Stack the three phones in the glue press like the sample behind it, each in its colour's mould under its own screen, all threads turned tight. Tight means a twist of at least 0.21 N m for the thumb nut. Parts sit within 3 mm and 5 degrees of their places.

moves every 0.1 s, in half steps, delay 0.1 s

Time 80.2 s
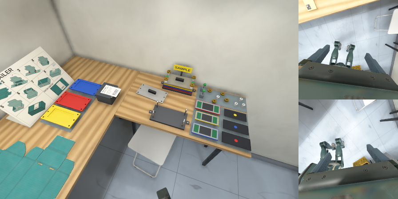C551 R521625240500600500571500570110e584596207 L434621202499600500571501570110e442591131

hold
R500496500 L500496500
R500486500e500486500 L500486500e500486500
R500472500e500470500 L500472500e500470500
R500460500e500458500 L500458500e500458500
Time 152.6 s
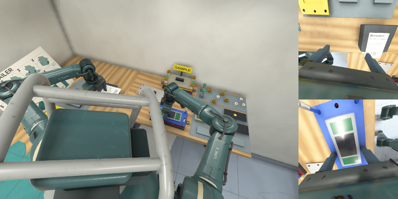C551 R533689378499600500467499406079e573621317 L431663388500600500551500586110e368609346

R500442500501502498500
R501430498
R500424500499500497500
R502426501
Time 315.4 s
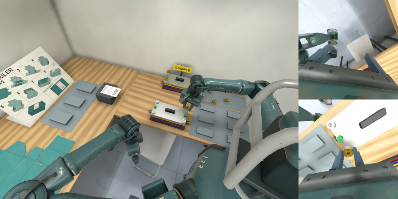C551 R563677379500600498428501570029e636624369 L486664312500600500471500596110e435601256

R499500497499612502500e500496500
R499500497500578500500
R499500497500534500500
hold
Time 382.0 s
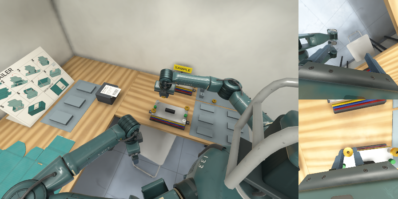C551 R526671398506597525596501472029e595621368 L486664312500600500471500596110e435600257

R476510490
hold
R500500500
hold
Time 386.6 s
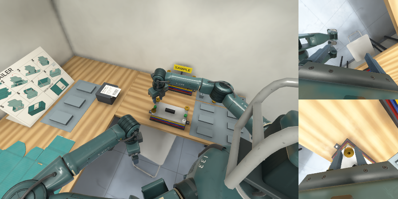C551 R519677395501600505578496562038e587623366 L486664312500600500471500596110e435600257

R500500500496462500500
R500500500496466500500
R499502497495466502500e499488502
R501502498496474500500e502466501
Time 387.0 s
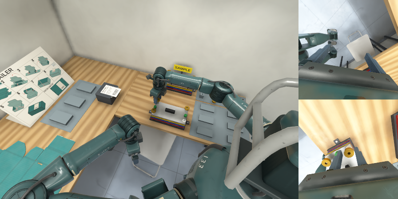C551 R519677395500600501555499584038e587623366 L486664312500600500471500596110e435600257

hold
R501498503500498500500
hold
hold
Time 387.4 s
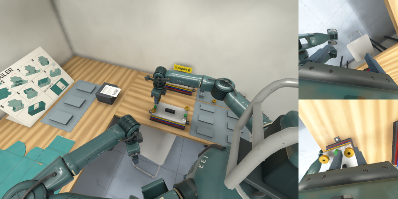C551 R519677395500600499544501590038e587618366 L486664312500600500471500596110e435600257

R503496504500502500485
R504494505500508500500
R503494504500544500500e502490501
R499498502500582500500
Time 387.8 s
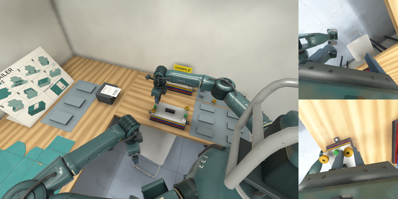C551 R519677395499600499549502587028e588618366 L486664312500600500471500596110e435600257

R499498502502604501500
R501498503502610501500
R501498503502610501500
R501498503500610500500
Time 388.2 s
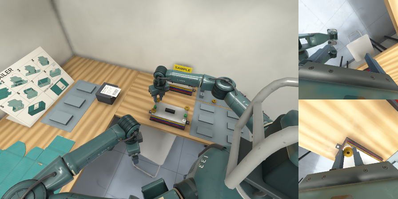C551 R519677395499600498595501532027e588617366 L486664312500600500471500596110e435600257

R501498503500610500500
R501498503503612499500
R501498503503610499500
R503498504502610501500
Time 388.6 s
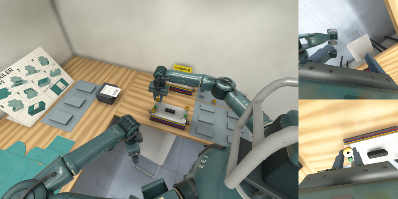C551 R519677395499600499589500455027e587617366 L486664312500600500471500596110e435600257

R503498504502610501500e503492499
R503498504500610500500
R503498504501610498500
R503498504503610499500
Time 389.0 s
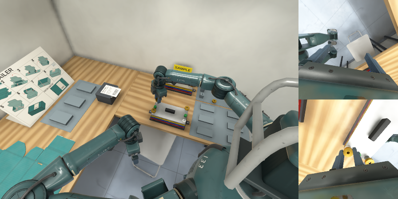C551 R519677395499600498540499408027e587616366 L486664312500600500471500596110e435600257

R504498502503610499500
R504498502501610498500
R504498502501610498500
R504500502503610499500
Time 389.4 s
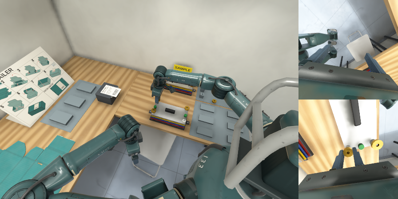C551 R519677395499600498454498411027e587616366 L486664312500600500471500596110e435600257

R502500501503610499500
R502500501501610498500
R502500501500610500500e498488499
R502500501500608500500
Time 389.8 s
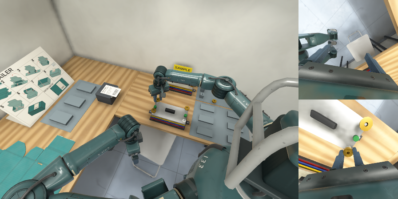C551 R519677395499600499404499471027e587616366 L486664312500600500471500596110e435600257

R502500501501610498500
R502500501500610500500
R502500501500610500500
R500500500500610500500
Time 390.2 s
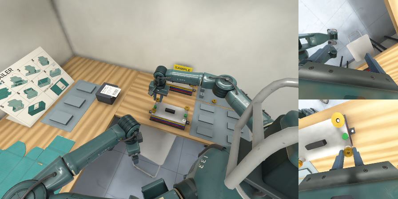C551 R519677395499600499412500547027e587614366 L486664312500600500471500596110e435600257

R500500500500610500500
R500500500500608500500
R500500500500608500500
R499500502500602500500
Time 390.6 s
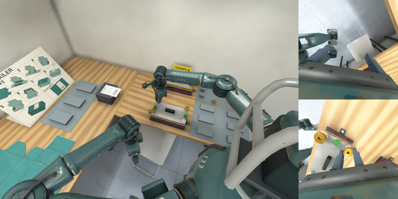C551 R519677395499600499471501596027e587613366 L486664312500600500471500596110e435600257

R499500502501566498500
hold
R499500502500504500500
hold
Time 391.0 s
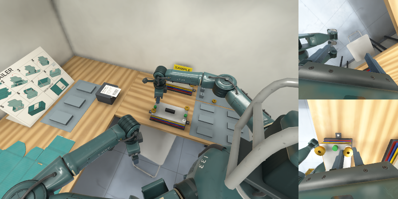C551 R519677395500600498510502600027e587613366 L487664312500600500471500596110e435600257

R499500502502492501511
R499500502502454501500
R500500500500412500500
R501500498498392499500
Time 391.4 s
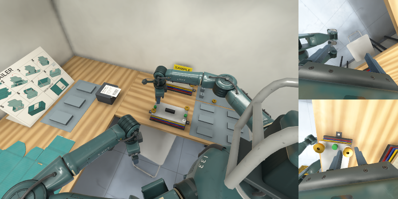C551 R519677395499600499489501599038e587613366 L486664312500600500471500596110e435600257

R500500500498388499500
R500500500500386500500
R500500500500386500500
R500500500500386500500
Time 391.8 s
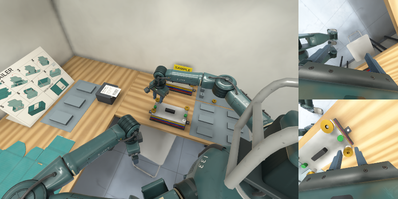C551 R519677395499600499420500560038e587614366 L486664312500600500471500596110e435600257

R500500500500388500500
R500500500500388500500
R500500500500386500500
R500500500500386500500
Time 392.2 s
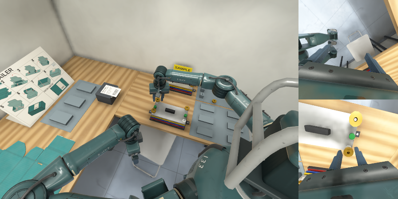C551 R519677395499600499401499483038e587615366 L486664312500600500471500596110e435600257

R500500500500386500500
R500500500500386500500
R500500500500388500500
R500500500500388500500
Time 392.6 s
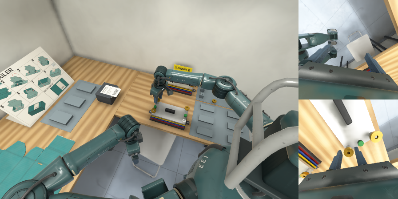C551 R519677395499600499446499416038e587615366 L486664312500600500471500596110e435600257

R500500500500386500500
R500500500501386498500
R500500500501386498500
R498500499498386499500
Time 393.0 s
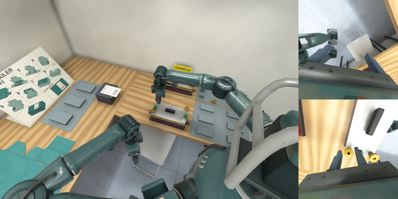C551 R519677395499600499524500403038e588616366 L486664312500600500471500596110e435600257

R500500500498386499500
R500500500500388500500
R500500500500388500500
R500500500498388499500
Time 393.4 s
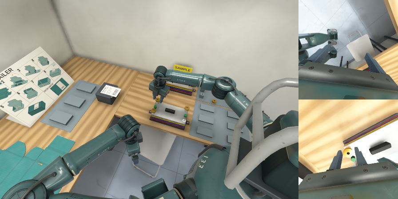C551 R519677395499600499582500443038e587617366 L486664312500600500471500596110e435600257

R500500500498386499500
R500500500500386500500
R500500500500386500500
R500500500500388500500
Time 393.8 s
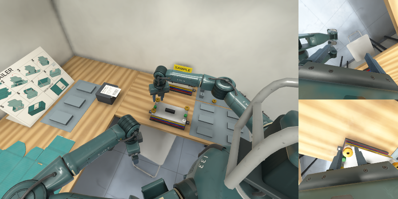C551 R519677395499600499595501531038e587617366 L486664312500600500471500596110e435600257

R500500500500394500500
R500500500500432500500
hold
R500500500500496500500
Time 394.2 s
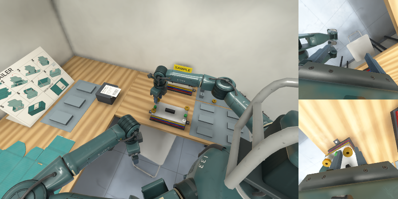C551 R519677395499600499561502579038e588617366 L486664312500600500471500596110e435600257

hold
hold
R500500500500546500485
R500500500500592500500
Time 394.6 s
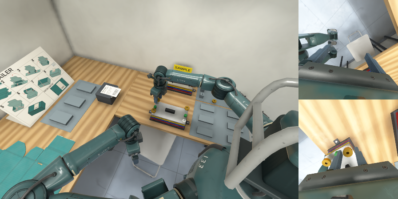C551 R519677395499600499563502578038e588617366 L486664312500600500471500596110e435600257

R500500500500612500500
R501500503500614500500
R501500503500614500500
R501500503501614498495
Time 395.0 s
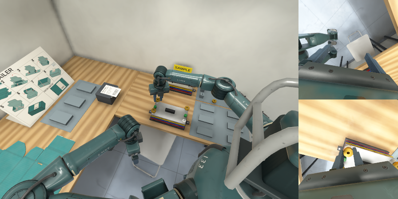C551 R519677395499600498600501510027e587617366 L486664312500600500471500596110e435600257

R501500503501614498500
R501500503502614501500
R502500501502614501500
R501500503500614500500e498490499 Le500500500
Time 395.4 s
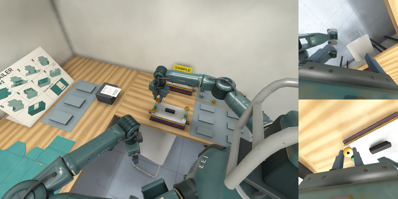C551 R519677395499600499575500434027e587617366 L486664312500600500471500596110e435600257

R501500503500614500500
R501502503503614499500
R501502503501614498500
R502502501500614500500
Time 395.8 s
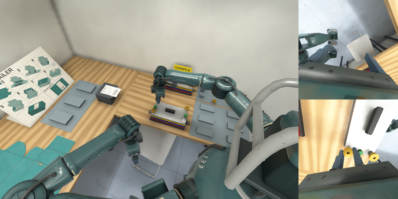C551 R519677395499600499513499401027e587616366 L486664312500600500471500596110e435600257

R502502501502614501500
R502502501502614501500
R502502501500614500500
R501502503501614498500
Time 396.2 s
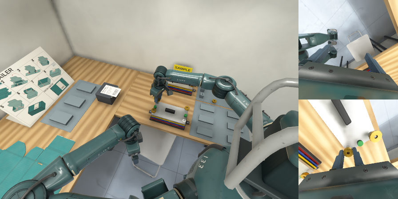C551 R519677395499600499429498430027e587616366 L486664312500600500471500596110e435600257

R502502501501614498500
R502502501500614500500
R502502501500614500500
R502502501501614498500
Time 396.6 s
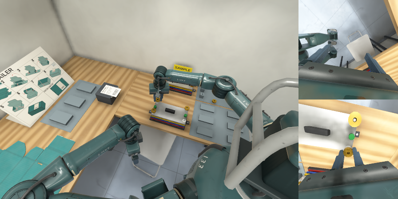C551 R519677395499600499400499505027e587615366 L486664312500600500471500596110e435600257

R502502501501614498500
R502502501500612500500
R502502501500612500500
R502502501501614498500e499490497
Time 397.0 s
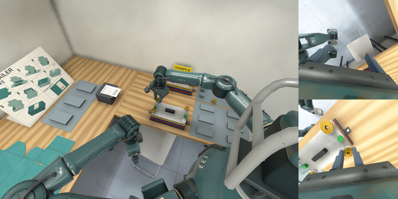C551 R519677395499600499428500569027e587615366 L486664312500600500471500596110e435600257

R502502501501614498500
R501502503500606500500
R501502503500568500500
R501502503501528498500
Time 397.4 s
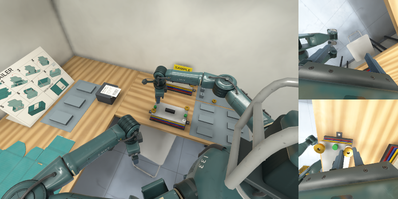C551 R519677395499600498506502600027e587613366 L486664312500600500471500596110e435600257

hold
hold
R502502501500454500511
R502502501500408500500
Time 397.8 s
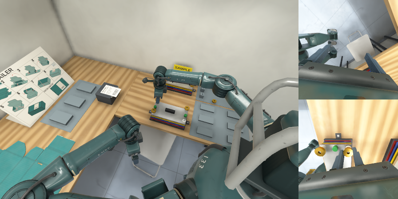C551 R519677395499600498509502600027e587613366 L486664312500600500471500596110e435600257

R500500500500386500500
R498498499500386500500
R498500499500386500500
R500500500500386500500
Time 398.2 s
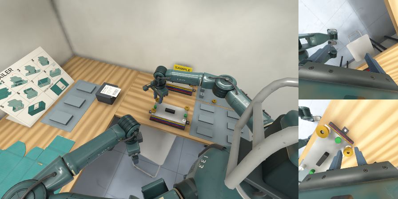C551 R519677395499600498443501582038e587614366 L486664312500600500471500596110e435600257

R500500500500386500500
R500500500500386500500
R500500500500386500500
R500500500500386500500
